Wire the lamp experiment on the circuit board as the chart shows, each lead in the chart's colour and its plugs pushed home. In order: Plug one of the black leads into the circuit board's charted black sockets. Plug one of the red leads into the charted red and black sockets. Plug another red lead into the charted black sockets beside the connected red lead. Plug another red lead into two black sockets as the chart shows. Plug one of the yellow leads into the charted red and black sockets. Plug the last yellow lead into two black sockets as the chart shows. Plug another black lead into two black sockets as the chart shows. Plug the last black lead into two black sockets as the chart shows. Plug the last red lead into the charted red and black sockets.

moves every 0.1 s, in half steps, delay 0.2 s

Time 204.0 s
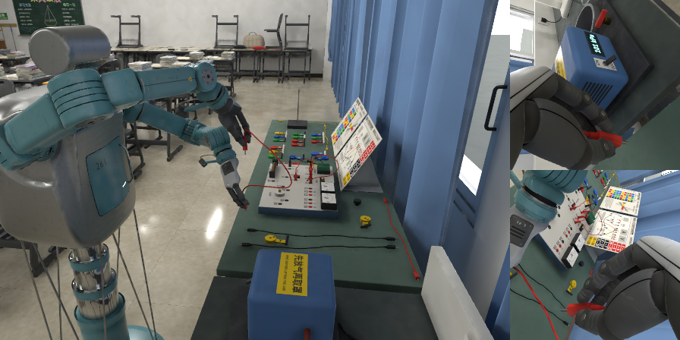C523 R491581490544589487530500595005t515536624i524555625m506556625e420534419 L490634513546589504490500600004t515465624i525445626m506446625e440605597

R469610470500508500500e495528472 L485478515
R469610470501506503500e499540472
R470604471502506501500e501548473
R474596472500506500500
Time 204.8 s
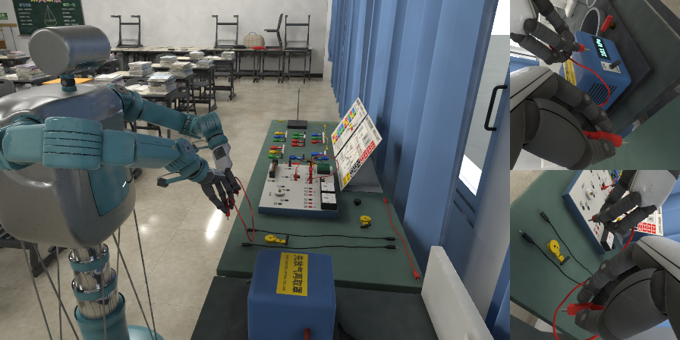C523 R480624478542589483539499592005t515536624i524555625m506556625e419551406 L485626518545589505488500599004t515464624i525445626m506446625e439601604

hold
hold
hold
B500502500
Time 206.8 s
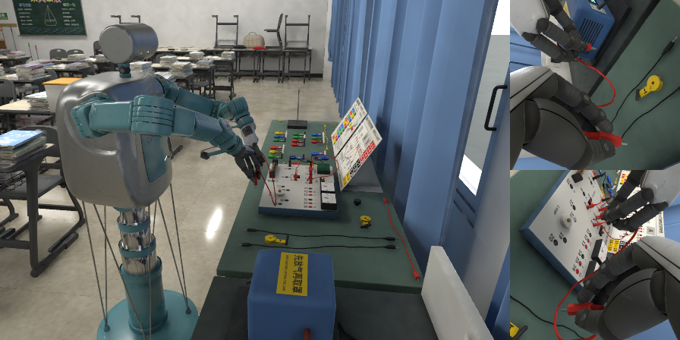C523 R501626540542589483539500592005t515536624i524555625m506556625e440554464 L507626581545589505488500599004t515465624i524445626m506446625e460601663

B514569500
B514568500
B514567500
B513566501
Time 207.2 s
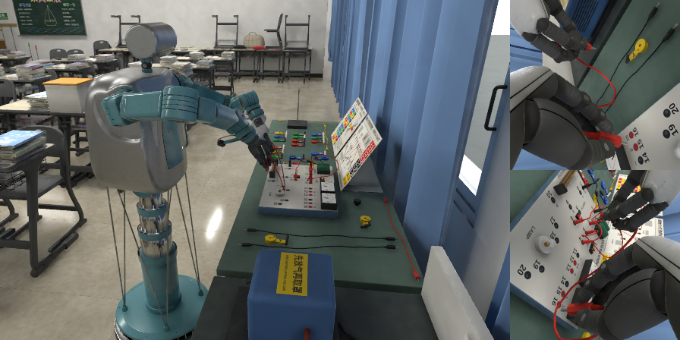C523 R512626570542589483539500592005t515536624i524555625m506556625e450554494 L517626611545589505488500599004t515465624i524445626m506446625e470601693

B512564501
B512561500
B512557500
B511553500
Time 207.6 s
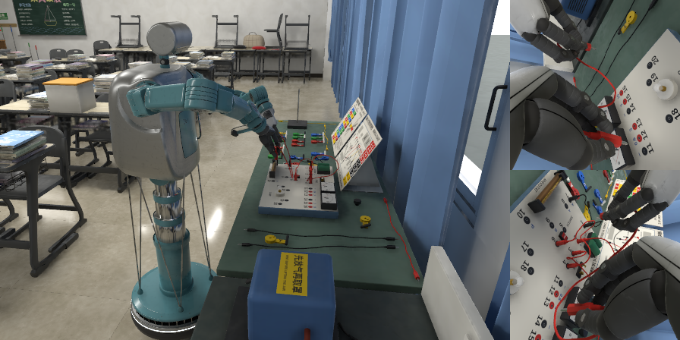C523 R522626599542589483539500592005t515536624i524555625m506556625e460554523 L527626639545589505488500599004t515465624i524445626m506446625e480601722

B510549500
B509545500
B508540500
B507534500
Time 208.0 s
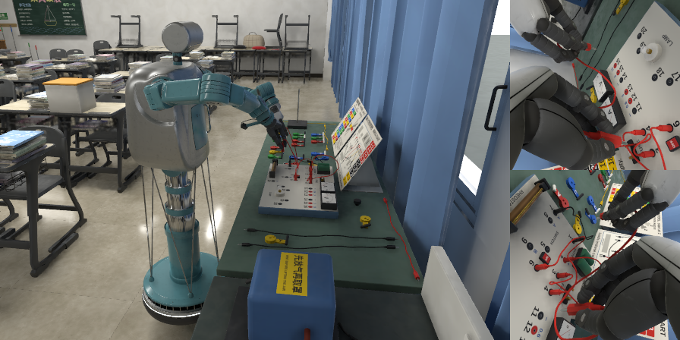C523 R530626621542589483539500592005t515536624i524555625m506556625e469554546 L535626662545589505488500599004t515465624i524445626m506446625e488601745

B506528500
B504522500
B503516500
B502510500
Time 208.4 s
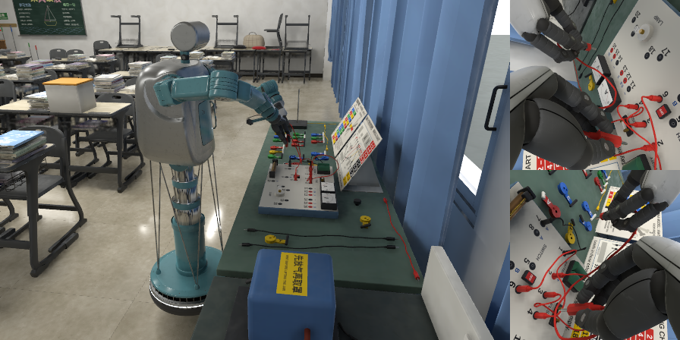C523 R535626635542589483539500592005t515536624i524555625m506556625e474554561 L540626676545589505488500599004t515465624i524445626m506446625e494601761

hold
hold
hold
hold
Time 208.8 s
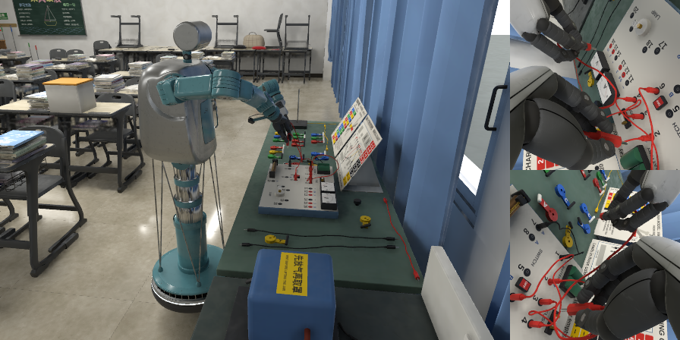C523 R536626639542589483539500592005t515536624i524555625m506556625e476554566 L541626679545589505488500599004t515465624i524445626m506446625e495601765

hold
hold
hold
hold
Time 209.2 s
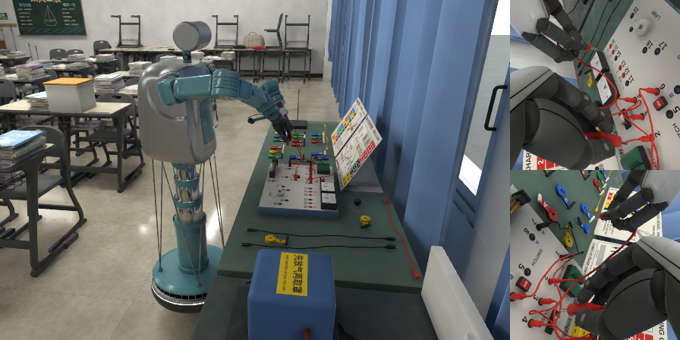C523 R536626639542589483539500592005t515536624i524555625m506556625e476554566 L541626679545589505488500599004t515465624i524445626m506446625e495601765

hold
R504508509500506500500 L507508508
R512520520500512500500 L515516519
R523540537503522499500 L530530537
R532558554503534499500t498510497i499496499m500494497 L542544552
R539572566503542499500 L547550560
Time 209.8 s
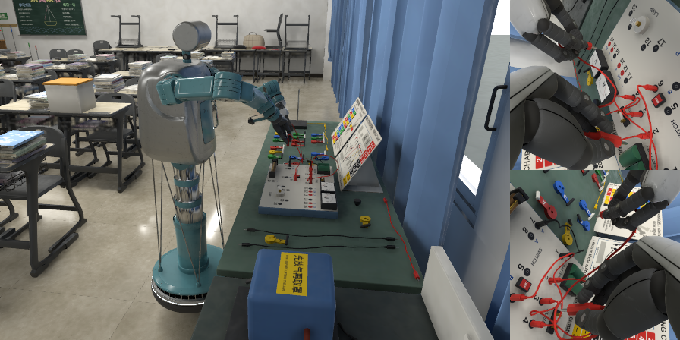C523 R537628641541589481542500591005t515536624i524555625m506556625e478556568 L543627681545589506488500599004t515465624i524445626m506446625e494601767

R543578573501544498500e550578602 L547548557
R541578567502542496500e537574604 L535534541
R533574556504536497500e522568594 L520522527
R523570537501524498500t501511497i499498500m499493498e510558571 L508510511
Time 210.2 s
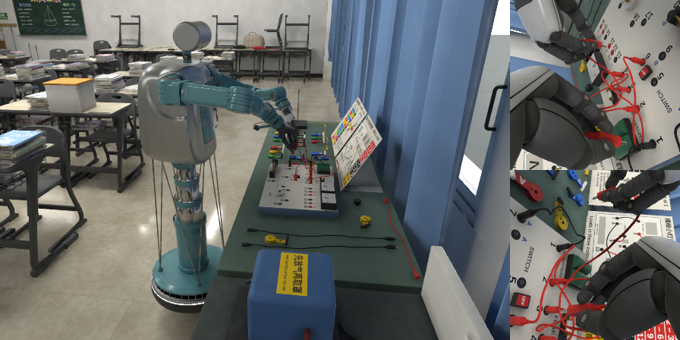C523 R545642653534590472566499575005t514535624i524554625m507557625e489572585 L552637693545589505488500599004t515465624i524445626m506446625e490602773

R514564521501512498500e501548548 L503502504
R504556509501506498500
R501548503
R500534500
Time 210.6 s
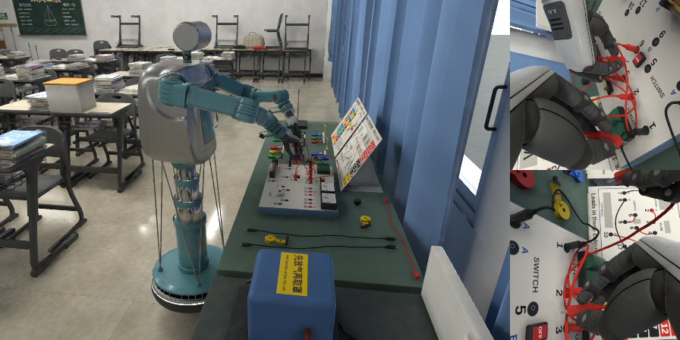C523 R550658662528590467579497561005t514536624i524555626m507557626e491585601 L555640696545589505488500599004t515465624i524445626m506446625e489602774

R500520500t502511497i499494498
R500510500
hold
hold
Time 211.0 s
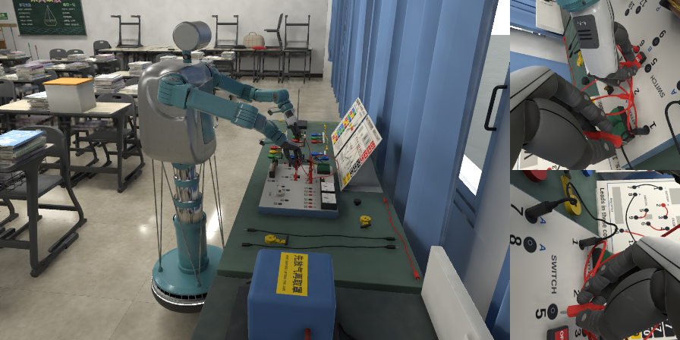C523 R550665662528590467580497560005t514536624i523554626m506557626e490590603 L555640696545589505488500599004t515465624i524445626m506446625e489602774

Rt501508498i499497499m500495498
hold
R501504498506500497500
R500506496511500492500
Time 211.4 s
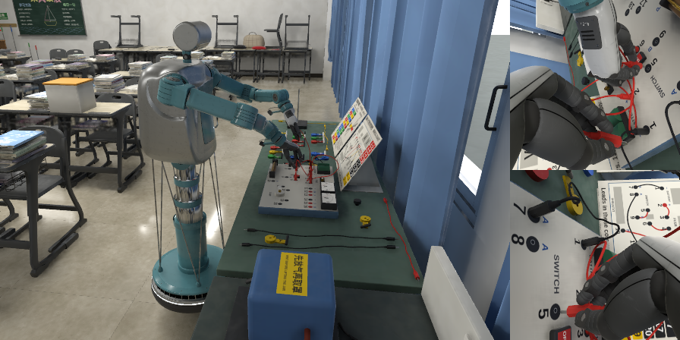C523 R550666662529590467580497560005t514535624i524554625m506556626e490591604 L555640696545589505488500599004t515465624i524445626m506446625e489602774

R499508497510500494500
R500508500
R500508500
R500508500
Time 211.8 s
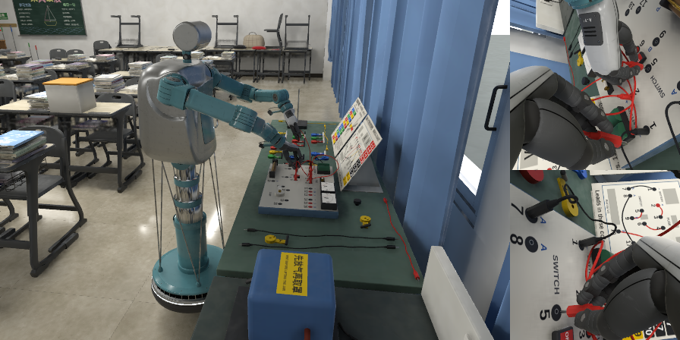C523 R550667662532591472580491560005t514535625i523554626m507556626e489593601 L555640696545589505488500599004t515465624i524445626m506446625e489602774

R500506500
R500506500
hold
hold
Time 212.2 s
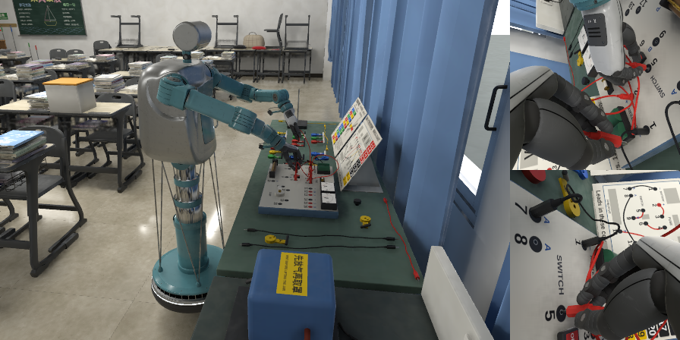C523 R550668662532591472580490560005t514535625i523554626m507556626e489594601 L555640696545589505488500599004t515465624i524445626m506446625e489602774

Rt502511497i499496498m499493497
Rt502512496i499495498
Rt502515495i499494497m499492496
R498508499t503521492i498491496m499489494
R498512499t503523491i498490496m499488494
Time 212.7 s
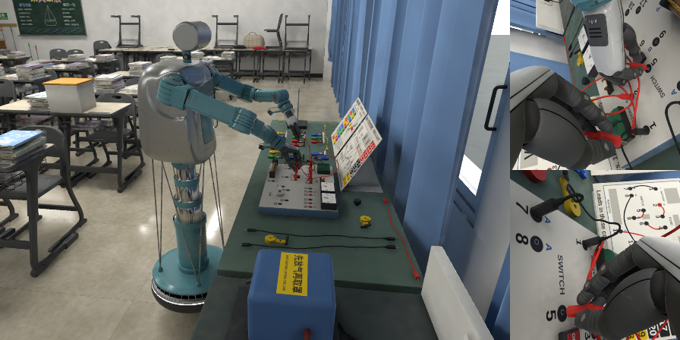C523 R550669662532591472580490560005t514535624i523553625m506556626e489594601 L555640696545589505488500599004t515465624i524445626m506446625e489602774

R498514499
R499514497
R499512497
R499514497
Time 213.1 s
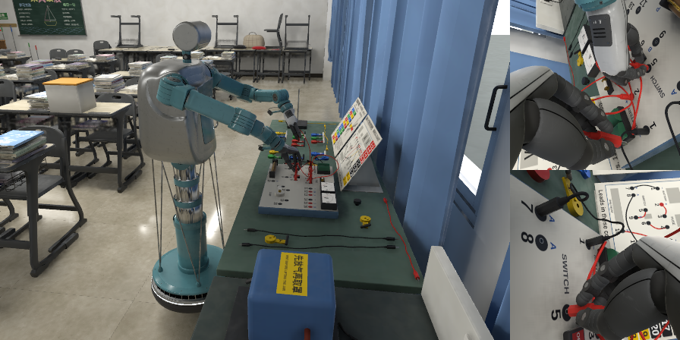C523 R550670662532591472580490560002t514536624i524552625m505556625e488595601 L555640696545589505488500599004t515465624i524445626m506446625e489602774

R499516497
R499518497
R497522496
R497524496
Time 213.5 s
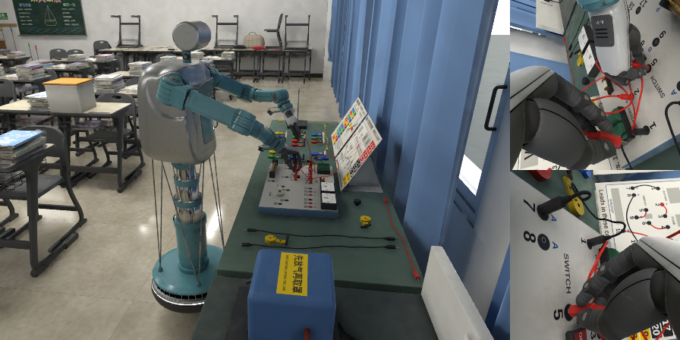C523 R550671662532590472580490560002t514537624i524551624m505556625e488596601 L555640696545589505488500599004t515465624i524445626m506446625e489602774

R497520496e500504504
R497520496
R498520495
R498520495
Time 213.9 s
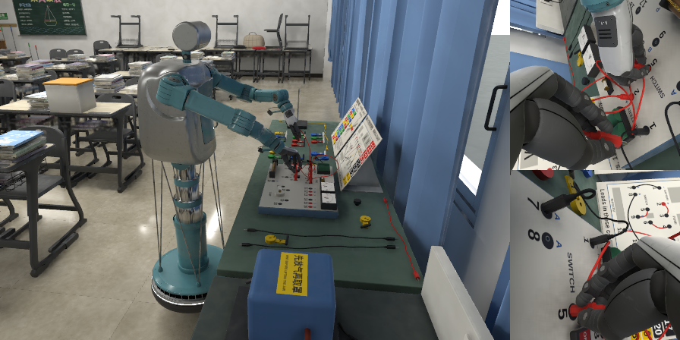C523 R550672662533590473580489560001t513538623i524551624m505557626e488596602 L555640696545589505488500599004t515465624i524445626m506446625e489602774

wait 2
R499512497499500502500t504518493i498494497m500488494
R500504500500500500500t503508497i500501499m501495497
R502502501t503497500i500509501m501503499
R501500503t502493501i500511501m501506499
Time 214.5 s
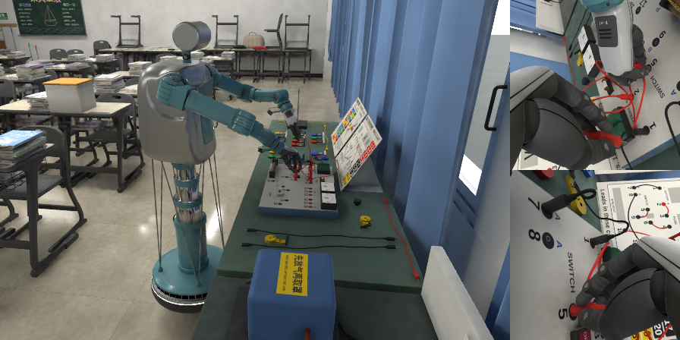C523 R549672662533590472580489560001t513538623i524551624m504557626e488596602 L555640696545589505488500599004t515465624i524445626m506446625e489602774

R501498503t502492501i500512501m501506499
R501496503t501493501m501505500
R499490502t500497500i500503500m501502500
R495484502t500500501
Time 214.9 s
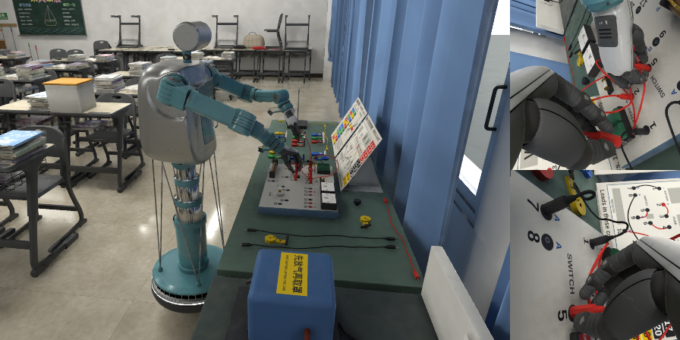C523 R550672663533590473580489560017t515531624i524562625m506563625e488596602 L555640696545589505488500599004t515465624i524445626m506446625e489602774

R490468506t500501500i500499500
R483452514
R475434516e512458491
R469424511497496501500 L499502497
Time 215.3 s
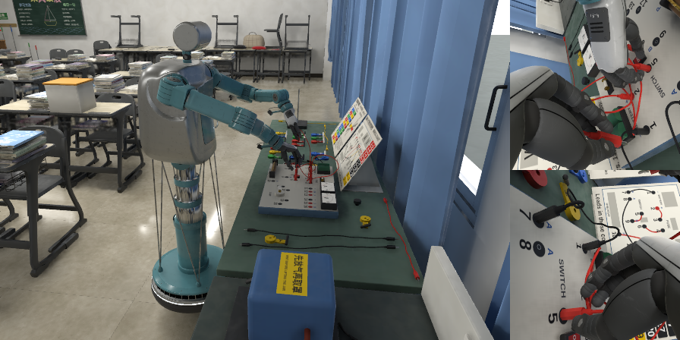C523 R548666664533590473579489560019t515530625i524564625m506564625e489594601 L555640696545589505488500599004t515465624i524445626m506446625e489602774

R468430483496488503500 L494504486
R469442452496480503500 L488508468496500503500
R475458416495472502500e475446403 L476516439492500507500
R477470395492466502500e459442390 L466526416490500510500
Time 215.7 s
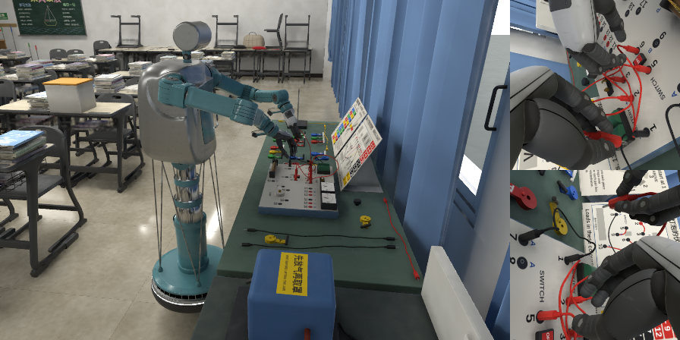C523 R542651663534590473576490565019t515530624i524563625m506564625e490584595 L554641694545589505488500599004t515465624i524445626m506446625e489602773

R478476384491466504500e446440389 L458532400487500511500
R478478384493466505500e438440401 L455532394484500512500
R482478390494466503500e434436415 L456534397486500513500
R482480402494468503500e444432440 L461538408487500511500
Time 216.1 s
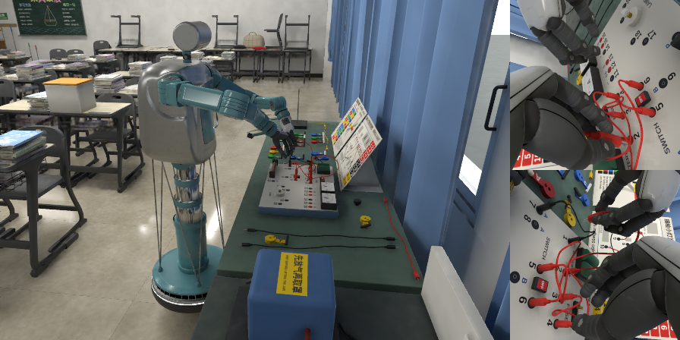C523 R537644641539589477558495581019t515530624i524563625m506564625e482572573 L546647675537593497487508599004t515465624i524445626m506446625e491608764

R487486427496478503500e460446465 L471544432491500509500
R492490455496488503500e475470480 L482550458494500503500
R498496478497494501500 L493554480
L498552495
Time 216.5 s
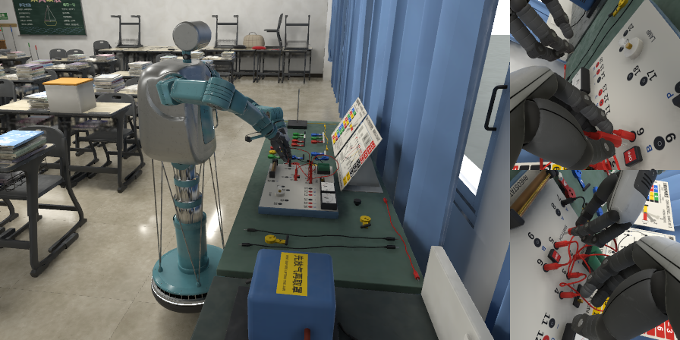C523 R534640623542589482541499591019t515530624i524563625m506564625e470560559 L539655657530595490486515598004t515465624i524445626m506446625e491616751

L500538500500500500500
L499524502
L500510500
hold
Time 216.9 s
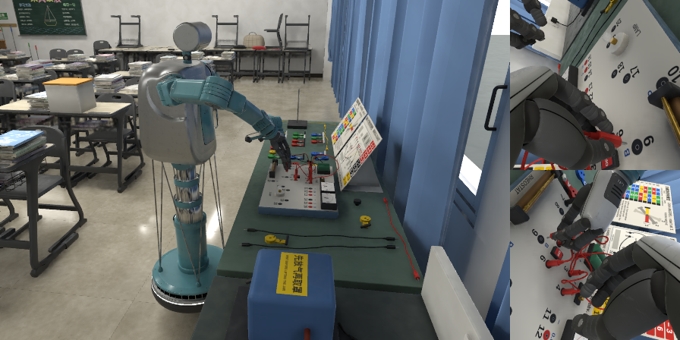C523 R533640621542589482539500592019t515530624i524563625m506564625e469559558 L538665656530595489486516598004t515465624i524445626m506446625e488621748

hold
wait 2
L499506502
L499512502503500499500
L500512500
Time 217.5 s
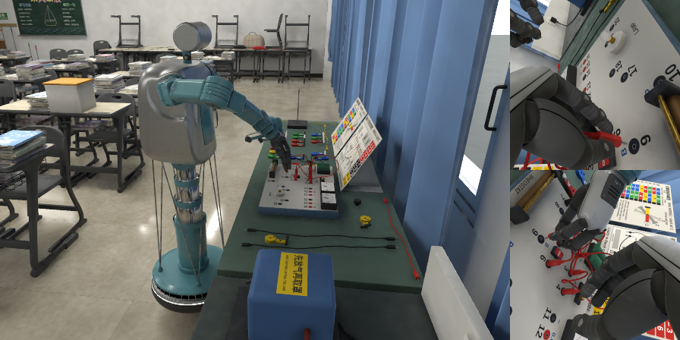C523 R533640621542589482539500592019t515530624i524563625m506564625e469559558 L538666656530595489486516598004t515465624i524445626m506446625e488621748

L500510500
L500508500
L500508500
L500506500
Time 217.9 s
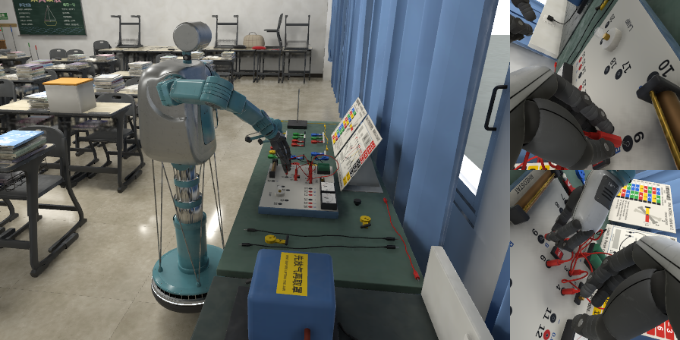C523 R533640621542589482539500592019t515530624i524563625m506564625e469559558 L538668656530595490486515598004t515465624i524445626m506446625e488621747

L500504500
hold
hold
L499508502t502486496m500505498
L501514503t503479492i498512495m500508496
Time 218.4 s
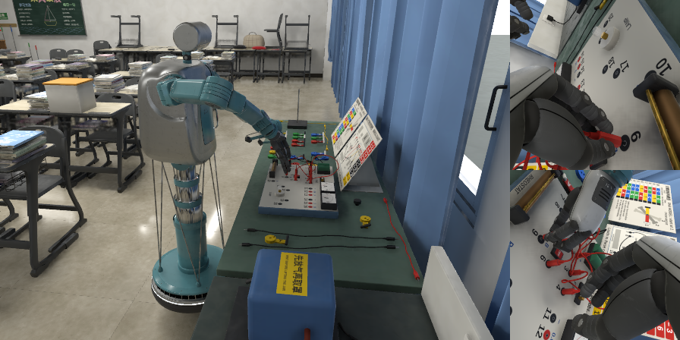C523 R533640621542589482539500592019t515530624i524563625m506564625e469559558 L538669656531595490486515598004t514465624i524445626m506446625e487622747

L501516503t503478491i497513495m500509496
L499514502
L500512504
L500514504i497514494
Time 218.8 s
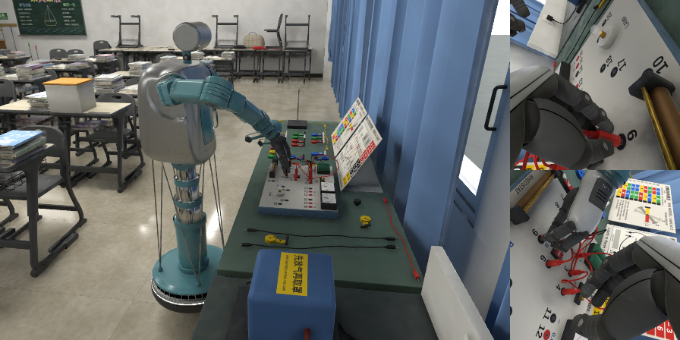C523 R533640621542589482539500592019t515530624i524563625m506564625e469559558 L538671656531595490486515598003t514463624i524445626m507446624e487622747

L500518504
L500522504
L499524506
L499526506
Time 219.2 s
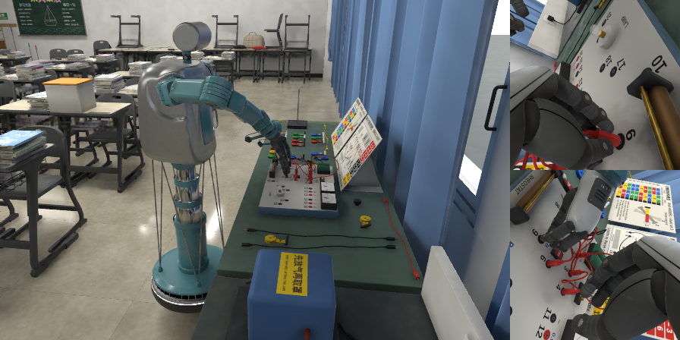C523 R533640621542589482539500592019t515530624i524563625m506564625e469559558 L538671656531594489486516598002t514463624i525445626m507446625e487622747

L499528506t505480492i496513495m499510495
L499526506
hold
hold
